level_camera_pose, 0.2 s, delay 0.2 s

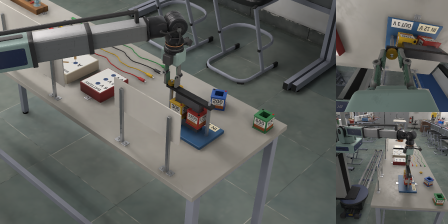R 56 1097 1681, -1 100 0, 84 1 -54, 30. Base. Camera 1260, 2 59 81, 100 -4 0
R514774670499600500584501446030 B500500500

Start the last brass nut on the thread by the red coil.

R514774671500600500586500448042
